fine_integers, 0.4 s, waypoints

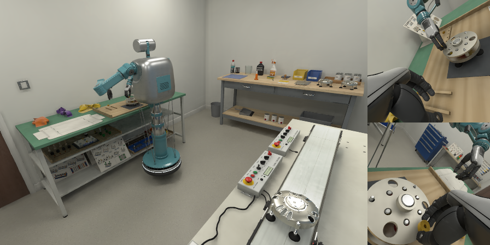R 496 7 106, -1 1 -100, -31 95 1, 18, tips 15 29 124, 23 64 125, 6 62 125. L 432 276 165, 0 0 -100, -71 70 0, 34, tips 15 -22 124, 24 -71 125, 7 -71 125. Base. Camera -1534 1245 739, 62 -67 -41, -75 -66 -4
49557,653,10625,4851,-31001,-138,1845,1520,2942,12414,2313,6401,12504,623,6174,12479,43186,27550,16516,12062,-28970,-15,3376,1527,-2246,12410,2362,-7149,12536,660,-7095,12494,0,0,0

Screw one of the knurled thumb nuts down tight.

49458,567,10584,-3090,-31258,19,259,1626,4092,12123,2278,6025,12401,627,5750,12363,43141,27512,16568,12063,-28979,-8,3404,1537,-2213,12416,2360,-7191,12559,659,-7101,12499,-7,0,1
